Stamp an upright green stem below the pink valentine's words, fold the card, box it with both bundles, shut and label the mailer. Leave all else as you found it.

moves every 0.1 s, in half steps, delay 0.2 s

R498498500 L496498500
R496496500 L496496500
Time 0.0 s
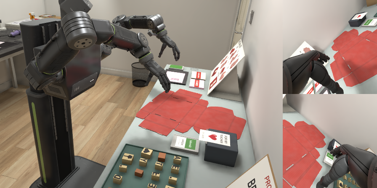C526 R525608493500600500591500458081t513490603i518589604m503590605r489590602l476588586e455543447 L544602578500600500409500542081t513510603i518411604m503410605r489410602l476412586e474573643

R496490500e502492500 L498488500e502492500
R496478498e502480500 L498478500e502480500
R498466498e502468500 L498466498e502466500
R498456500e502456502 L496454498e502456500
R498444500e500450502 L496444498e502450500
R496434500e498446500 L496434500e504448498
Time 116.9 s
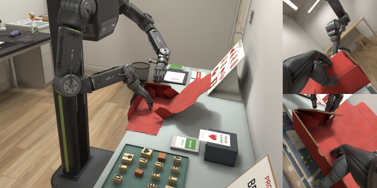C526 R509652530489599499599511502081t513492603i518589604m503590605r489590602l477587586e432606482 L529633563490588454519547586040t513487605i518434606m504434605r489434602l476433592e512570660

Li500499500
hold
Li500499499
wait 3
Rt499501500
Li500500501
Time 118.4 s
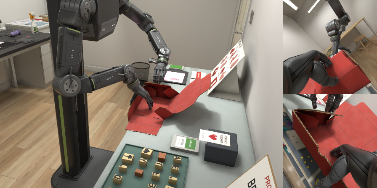C526 R509652530490599499599510501081t513493603i518589604m503590606r489590602l477587586e432606482 L529633563490588454519547586040t513487605i518434605m504434605r489434602l476433592e512570660

Rm502499501 Lm499500500
hold
Li500500501
hold
hold
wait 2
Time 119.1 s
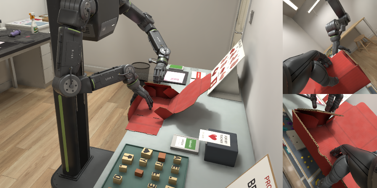C526 R509652530490599499599510502081t513494603i518589604m503590605r489590602l477587586e432606482 L529633563490588454519547586040t513487605i518434606m503434605r489434602l476433592e512570660

Rt500501500
hold
hold
L502508493506500500500
L503514489510502499500
L504518486512502497500
L502520487512502497500
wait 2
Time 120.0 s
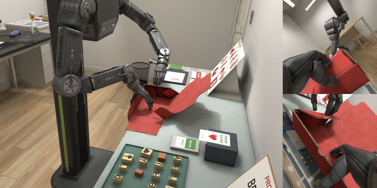C526 R509652530490599499599510502081t513494603i518589604m503590605r489590602l477587586e432606482 L529635562490590458520543588040t513487605i518434606m503434605r489434602l476433592e514570659

Li500501499
Li500502499m501500500
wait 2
Li500499500
Li500499501
hold
Lm499501501
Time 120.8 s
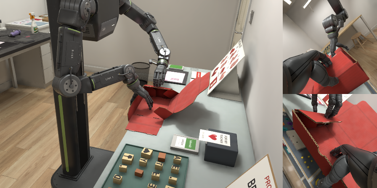C526 R509652530490599499599510502081t513494603i518589604m503590605r489590602l477587586e432606482 L529637562491591460521541589040t513487605i518435605m504434605r489434602l476433592e515570657

Lm499501500
Li499499500
hold
Rm503498502 Lm500501500
hold
hold
hold
hold
Li500499500
hold
hold
hold
Rm502498502
Li501500500
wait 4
Lm501501501
hold
hold
Lm500501500
Li499500500
hold
hold
hold
Rm502497502
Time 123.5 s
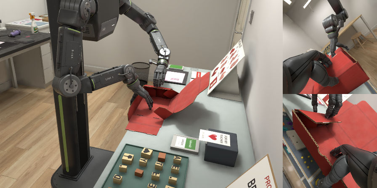C526 R509652530490599499599510502081t513494603i518589604m503590605r489590602l477587586e432606482 L529637562491591460521541589040t513487605i517434605m503434605r489434602l476433592e515570657

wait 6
Lm499500500
hold
hold
hold
hold
Li501500500
hold
hold
Lm501500500
hold
hold
hold
Li499501500
hold
hold
hold
Rm502497503 Lm499500500
hold
hold
hold
hold
Rm502498502
hold
Rm502498501
Lm501500501
hold
hold
hold
hold
R496522499501500496500
R494526500501502481500
R492530500501502468500
R489528499500502463500 Lm499500500
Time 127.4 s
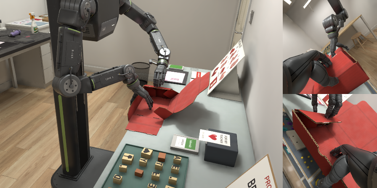C526 R509652530491600499600509501081t513494603i518589604m503589605r489590602l477587586e431606482 L530637562491591460521541589039t513487605i517435605m504434605r489434602l476433592e515570657

R487516500501500460500 Li500499500
R485496498500500463500
R482456497500500471500 Lm500501500
R481418491t500498501m499501499e466478477
R482390487502500499500t500496501m498502499e489480464
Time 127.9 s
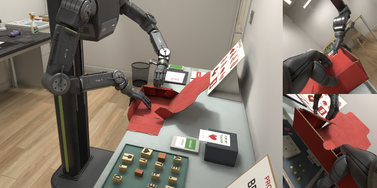C526 R508655530518598499598482500081t513494603i518589604m505588607r489590602l477587586e419604483 L530637562491591460521541589040t513487605i517434605m503434605r489434602l476433592e515570657

R489382478501500512500e515488458
R512402457502502522500t500498500m499501499
R541430434501504525500
R567458414501508525500 Lm500502500
R580476404500510523500
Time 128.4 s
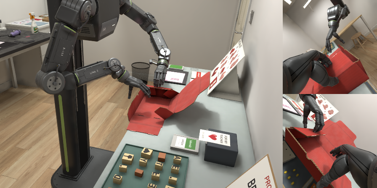C526 R507635526520598500598480499081t513490603i518589604m503589606r489590602l477587586e418601477 L530637562491591460521541589040t513487605i517434605m503434605r489434602l476433592e515570657

R582490403500510523500
R574502412501508518500
R551520439500506513500
R522536469500504506500
R490536493
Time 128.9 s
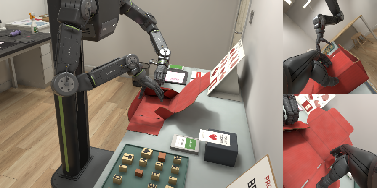C526 R522631508503600500600497493081t513489603i518589604m503590605r489590602l477587586e434600469 L530637561491591460521541589040t513487605i517434605m503434605r489434602l476433592e515570657

R466526506
R457518510 Li501501500
R454520513
R456526513m501496502
R462530511m502496502
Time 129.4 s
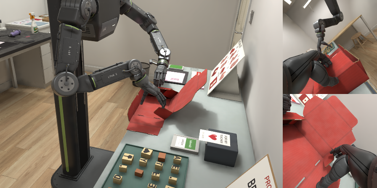C526 R521636505501600500600499491081t513489603i518589604m502593604r489590602l477587586e433600468 L530637561491591460521541589040t513487605i518434605m503434605r489434602l476433592e515570657

R473526508m502497502 Li499500500
Rm502500501
R494512502m502502501
Rm502503501 Lm500499501
Rm502504501 Li500499500
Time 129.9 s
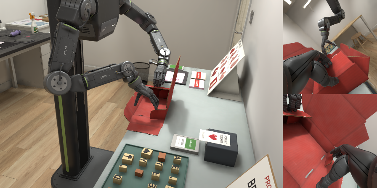C526 R515639507502600499600498491081t513489603i518589604m503586605r489590602l477587586e427599469 L530637562491591460521541589038t513487605i518435605m503436605r489434602l476433592e515570657

Rm502505500 Lm500498501
Rm501507500
Rm501508500 Lm500497501
Rm500507499
hold
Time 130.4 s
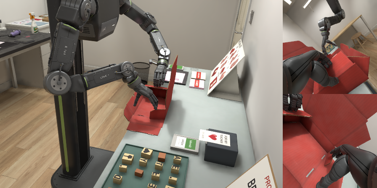C526 R514640507501600499600499491081t513489603i518589604m504587606r489590602l477587586e426599469 L530637562491591460521541589039t513487605i517434605m503436605r489434602l476433592e515570657

Lm501498500
Rm500501500 L499490504502498499500t500505499i500495500m501493500r500495500l501495500
L501472516502496499500m501492500
L503456530506496498500t500504500m500492500l500496499
Rm500499500 L507450544514496498500
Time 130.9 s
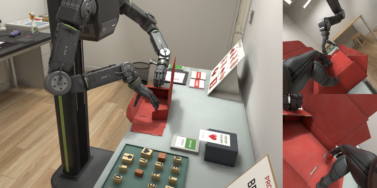C526 R514640507501600499600499491081t513489603i518589604m504592605r489590602l477587586e427599469 L530636562491591460520541589042t513488605i517433605m504433605r489432602l477431592e515570658

L509448552526498495500
L509448552536500494500m500499501
Rm500499501 L507448540541500492500m500501501
Rm500498501 L502448522545498491500m500503500
L498460486543492492500
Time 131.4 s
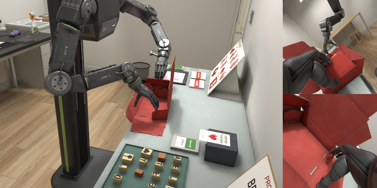C526 R514640507500600500600500491081t513489603i518589604m504591605r489590602l477587586e427599469 L531627571494596471519529594052t513492605i517430605m504426605r489429602l477427591e516557664

L488478439533482492500m499502500
L484494411522476496500
L481500408510478497500m500501500e533558436
L482502418503480497500e490612453
L482504432501482498500e451652460
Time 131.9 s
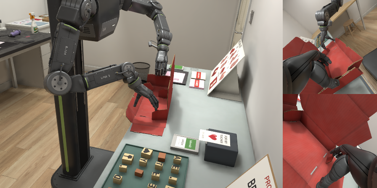C526 R514640507500600500600500491081t513489603i518589604m504590606r489590602l477587586e427599469 L531621567499600498513503599050t513492605i517430605m503429606r489429602l477427591e524551658

L486506444502482499500e431662457
L491508463500484500500e439622463
Re505498494 L496506480e460572476
hold
hold
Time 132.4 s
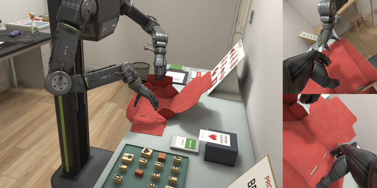C526 R514641507500600500600500491081t513489603i518589604m504589606r489590602l477587586e427599469 L528621552500600500501500600050t513492605i517430605m504429605r489429602l477427591e518576649

hold
hold
R488482501500494487500t500509501i500496501m500496499r500496500l500496502 L500524487500492500500t500505500i500495500m500496500r500496500l501499501e482530482
R476464503499490475500t500515501i500490501m500490499r500490500l500492504 L507546473500484500500t500510500i500490500m500490500r500490500l501494499e465560464
R464454506498486465500t500515501i500487501m500489500r500489500l500490505 L508564462500478500500t500512500i500489500m500488500r500489500l500493498e448578451
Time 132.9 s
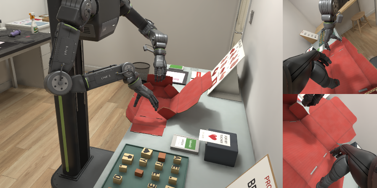C526 R514641507500600500600500491081t513489603i518589604m504589606r489590602l477587586e427599468 L528622551500600500499500600050t513492605i517430605m504429605r489429602l477427591e516580648

R457452510499486461500t500513500i500489500m500487500r500489500l500488503 L509570458502476499500r500492500l499492497e440580445
R448464521498488459500t500506500i500490500m500488500r500489500l500489501 L509572458502476499500e439574441
R439478534498490457500t500506500i500491500m500489500r500489500l500495500 L509572458499476498500i500499500l500497499e438566439
R429492548500494456500t500504500i500496500m500495500r500496500l500498500 L509572460499476498500e441556440
R423500558500498456500t500501500i500501500m499500500r500496500 L508568462499478498500e446548443
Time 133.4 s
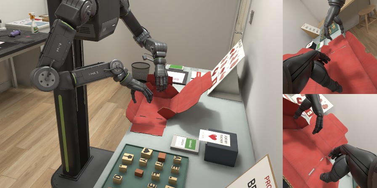C526 R509633508522598500598478499051t513509604i518572606m504572605r489574603l477570592e414592464 L530634544499600500486500599075t513505605i518417605m504417605r489417602l476417589e507593638

R424508560500500458500t500509499i500496499m500498499l500499500 L504558472499484498500e451538452
R429512556500500463500t500501500i500498500m500498500e381464649 L503548482499490498500e456530463
R442534550498498471500t500507499i500496499m500497500e418472626 L502542491499494498500e458526469
R465566544498496480500t500497500i499500500m500499500e475502570 L501540496499496498500e459522472
R498582530500494487500i500501500e523530520 L501538496e460520476
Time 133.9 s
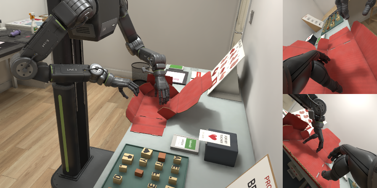C526 R496632518550586501586450500038t513516604i518566605m503566605r489566603l477568592e389587483 L532647537499600500473500596075t513505605i518417605m504417605r489416602l477417588e496603627

R533568513500490494500i500501500 L501538498e467516478
R549540498501490502500e542540507 L499532498e474510483
R550506494501492510500e529528512
R546484493499496519500e538522472
R542476494500498527500e561522422 Lt500499500
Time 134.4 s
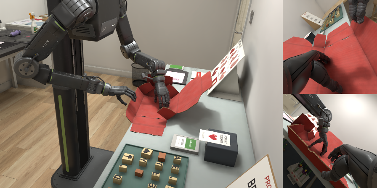C526 R496644523558581502581442504040t513513604i518566605m503565605r489566603l477568592e390591492 L533654536500600499471501596075t513505605i518417605m504418605r489416602l477417588e489606623

R541480496498498536500e584522394
R536488496499498540500t500502500 Lt501499500
R534492496498496542500
R534496496497498540500t499505500 L499516504m500498502
R534498496499498538500
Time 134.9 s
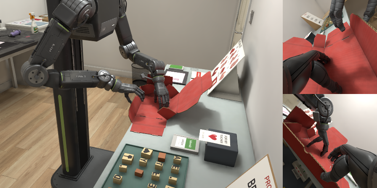C526 R505641522543590502590457505043t513510604i518566605m503565605r489566603l477568592e403596480 L532654536501600499471501596075t512505604i518417605m503418604r489416602l477417588e488607622

R524498497500498527500t499507500 Lt502498500
Lm500498502
Rt499508500
Rt499508500 Lt502498501m500497502
Rt499509499
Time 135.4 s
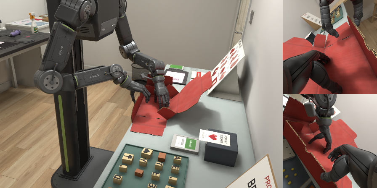C526 R509641521521598502597479507043t513510605i518566605m503565605r489566603l477568592e417599473 L532654536501600498471502596075t512505604i518417605m504417605r489416602l477417588e488607622

Lt502498501
Rt500509499 Lt502498501
Lm499497501
Rt500507499i500501500m500501500r500501500l500501500
R506502498501502502500t500501500i500506501m500507501r500506500l500507500
